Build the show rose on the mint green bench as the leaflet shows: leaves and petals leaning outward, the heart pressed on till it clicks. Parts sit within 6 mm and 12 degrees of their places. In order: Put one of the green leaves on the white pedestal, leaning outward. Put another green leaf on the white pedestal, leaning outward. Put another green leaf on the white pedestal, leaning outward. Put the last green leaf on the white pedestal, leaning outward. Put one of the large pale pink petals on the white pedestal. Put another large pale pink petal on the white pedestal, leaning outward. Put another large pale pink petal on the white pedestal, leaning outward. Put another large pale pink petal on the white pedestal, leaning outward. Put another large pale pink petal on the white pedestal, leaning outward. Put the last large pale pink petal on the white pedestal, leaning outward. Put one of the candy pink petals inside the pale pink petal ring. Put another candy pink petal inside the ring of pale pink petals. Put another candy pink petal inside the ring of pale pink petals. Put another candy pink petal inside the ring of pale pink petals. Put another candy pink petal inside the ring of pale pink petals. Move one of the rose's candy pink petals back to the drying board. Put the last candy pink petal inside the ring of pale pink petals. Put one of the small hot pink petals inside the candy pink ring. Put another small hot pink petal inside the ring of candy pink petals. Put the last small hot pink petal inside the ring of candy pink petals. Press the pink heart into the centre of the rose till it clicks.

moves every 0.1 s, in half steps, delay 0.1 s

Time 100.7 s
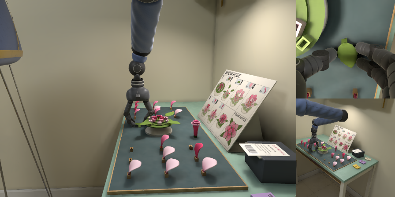C514 R489589484500600502400500502033t500473676i515526677m485531678e501459385

Rt500502500i500498500
hold
Rt500502500
hold
hold
Ri500498500
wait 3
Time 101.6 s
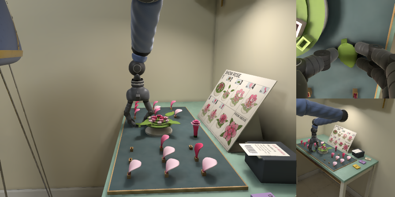C514 R489589484500600502400500502030t500475677i515525678m485531678e501459385

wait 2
Rt500502500i500497499
R496498501
Ri500497500
Ri500498500
hold
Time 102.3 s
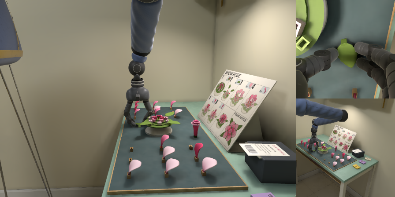C514 R488589484501600502400500502030t500475677i515524678m485531678e501459385

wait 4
Rt500502500i500497499
hold
hold
hold
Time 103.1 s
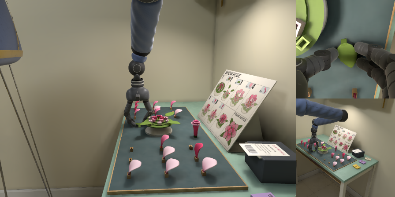C514 R488589484501600502400500502030t500475677i515524678m485531678e501459385

hold
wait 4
R498496502
R498492502
R498488502
